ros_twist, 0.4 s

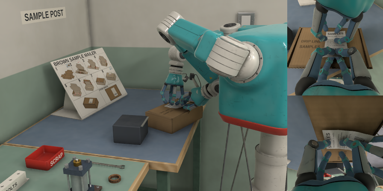R 451 42 87, -1 25 -97, -74 65 17, 34, tips 0 -24 123, 23 0 123, 0 24 123, -24 0 123. L 389 27 84, 82 4 -57, 45 -68 59, 3, tips 0 10 120, 9 0 120, 0 -6 123, -5 0 123. Base. Camera -445 1093 554, 68 -67 -30, -71 -70 -4

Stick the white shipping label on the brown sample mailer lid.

right_twist: {linear: {x: -0.001, y: 0.000, z: -0.016}, angular: {x: 0.00, y: 0.00, z: 0.00}}
right_gripper: {position: 0.034}
right_thumb: {thumb_x: 0.000, thumb_y: 0.000, thumb_z: 0.000}
right_index: {index_x: 0.000, index_y: 0.000, index_z: 0.000}
right_middle: {middle_x: 0.000, middle_y: 0.000, middle_z: 0.000}
right_ring: {ring_x: 0.000, ring_y: 0.000, ring_z: 0.000}
left_twist: {linear: {x: 0.000, y: 0.000, z: 0.000}, angular: {x: 0.00, y: 0.00, z: 0.00}}
left_gripper: {position: 0.000}
left_thumb: {thumb_x: 0.000, thumb_y: 0.000, thumb_z: 0.000}
left_index: {index_x: 0.000, index_y: 0.000, index_z: 0.000}
left_middle: {middle_x: 0.000, middle_y: 0.000, middle_z: 0.000}
left_ring: {ring_x: 0.000, ring_y: 0.000, ring_z: 0.000}
cmd_vel: {linear: {x: 0.000, y: 0.000}, angular: {z: 0.000}}
